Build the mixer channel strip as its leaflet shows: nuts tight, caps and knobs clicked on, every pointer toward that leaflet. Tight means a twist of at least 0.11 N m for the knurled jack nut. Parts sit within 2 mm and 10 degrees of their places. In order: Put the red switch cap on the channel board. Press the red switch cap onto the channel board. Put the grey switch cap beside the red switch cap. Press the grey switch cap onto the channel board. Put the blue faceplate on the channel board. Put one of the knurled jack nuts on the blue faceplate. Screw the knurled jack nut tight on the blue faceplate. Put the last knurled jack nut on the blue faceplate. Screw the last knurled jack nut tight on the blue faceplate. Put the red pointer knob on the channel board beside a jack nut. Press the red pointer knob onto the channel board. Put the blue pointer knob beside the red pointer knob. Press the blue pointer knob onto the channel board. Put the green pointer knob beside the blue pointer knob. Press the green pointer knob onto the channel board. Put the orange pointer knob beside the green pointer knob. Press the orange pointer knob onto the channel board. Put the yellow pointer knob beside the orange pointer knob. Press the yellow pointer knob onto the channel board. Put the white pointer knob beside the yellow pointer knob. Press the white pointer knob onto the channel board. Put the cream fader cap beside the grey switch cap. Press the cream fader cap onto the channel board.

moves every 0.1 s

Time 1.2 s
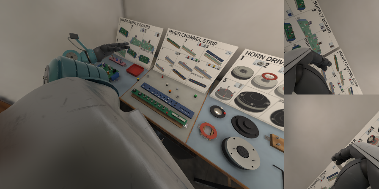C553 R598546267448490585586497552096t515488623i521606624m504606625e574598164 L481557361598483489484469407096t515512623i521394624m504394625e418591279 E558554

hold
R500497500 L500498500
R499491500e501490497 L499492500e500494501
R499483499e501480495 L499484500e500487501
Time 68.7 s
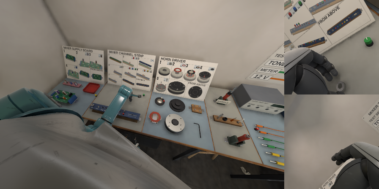C549 R622548268419490558558497581096t515488623i521606624m504606625e603590174 L480653369500600500508500400033t515477624i524429625m507429625e447612280 E535550

hold
L500501500t500497500i500503500m500503500
L500505500t500495500i500505500m500505500
L501509499t500495500i500505500m500505500e495499502
L501509499t500496500i500506500m500505500e491498503
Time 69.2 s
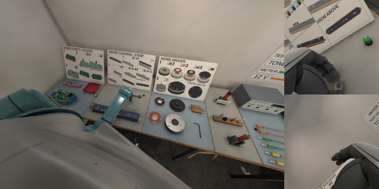C549 R622548268419490558558497581096t515488623i521606624m504606625e603590174 L480655369500600500508500400025t515473624i524433626m507433625e447612280 E535550

L500507500t500496500i500505500m500505500e492498504
L500504500t500496500i500506500m500505500
Lt500496500i500506500m500505500
Lt500495500i500506500m500505500
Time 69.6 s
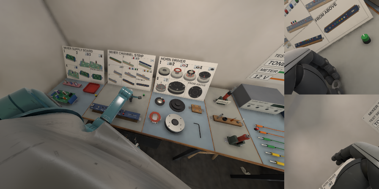C549 R622548268419490558558497581096t515488623i521606624m504606625e603590175 L480657369500600500508500400016t515470625i524440626m507439626e445612281 E535550

Lt500497500i500506500m500506500
Li500502499m500501499
Lt501493498i499503498m500502498
L499500500t501491497
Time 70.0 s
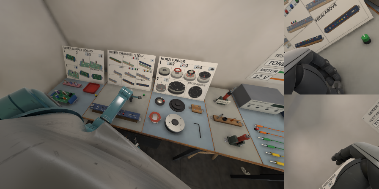C549 R622548268419490558558497581096t515488623i521606624m504606625e603590175 L480657369500600500508500400013t515470625i524442626m507441625e444612281 E535550

L495489498502499500500t501491498i499504499m500503499
L488476495507496499500e488501487
L473468487516491497500i499505499e472499469
L457465479524485495500e463496450
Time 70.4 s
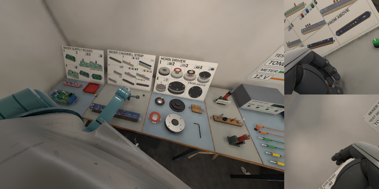C549 R622548268419490558558498581096t515488623i521606624m504606625e603590174 L475648366502599511515511402012t515469625i524441626m507441625e438612275 E535550

L446470474525482495500e461491443
L441478473520480497500e464486449
L439485474509479498500e474485462
L438490476498478499500e479487478
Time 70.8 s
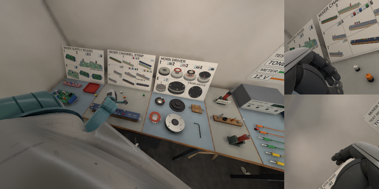C549 R622548268419490558558497581096t515488623i521606624m504606625e603590175 L451638357500593538542534416012t515469625i524442626m507441625e424607255 E535550

L437498478485478498500e480490498
L439504481476479496500e482493513
L453510485476483494500
L468514489481489495500
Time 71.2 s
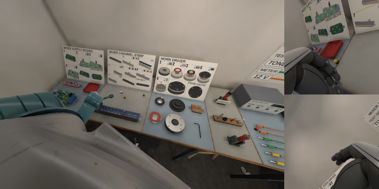C549 R622548268419490558558497581096t515488623i521606624m504606625e603590174 L427639348498599512566510426012t515469625i524442626m507441625e417603256 E535550

L482513494488494497500
L492509498
L498505500498499500500
hold
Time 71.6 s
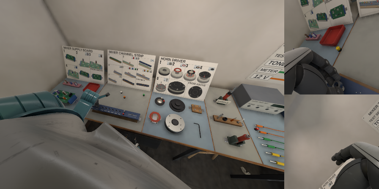C549 R622548268419490558558497581096t515488623i521606624m504606625e603590174 L422643346500600500570500429012t515469625i524442626m507441625e416603259 E535550

hold
hold
L500501499502500499500
L500503498503500498500
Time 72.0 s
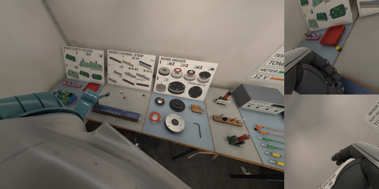C549 R622548268419490558558497581096t515488623i521606624m504606625e603590174 L422643346500600501570501429012t515469625i524442626m507441625e416603258 E535550

L500503499503500498500
L500503500
L500504500
L500504500
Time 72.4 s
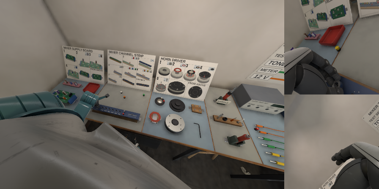C549 R622548268419490558558497581096t515488623i521606624m504606625e603590174 L422645346502600504570501429012t515469625i524442626m507441625e417603256 E535550

hold
hold
L501501500498512502500
L501501500497525503500
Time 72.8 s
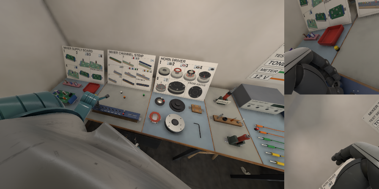C549 R622548268419490558558497581096t515488623i521606624m504606625e603590174 L422645346501600503566501425012t515469625i524442626m507442625e415602256 E535550

L500501500497540502500e454465494
L500501500499551501500
L499501499500556500500
L499501499500553499500
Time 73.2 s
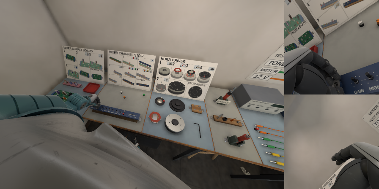C549 R622548268419490558558497581096t515488623i521606624m504606625e603590175 L422645346499600500503500400011t516468625i524442626m507442625e394583256 E535550

L499500500500533499500t498493498
L500500500500512499500
L500500500500502500500
hold
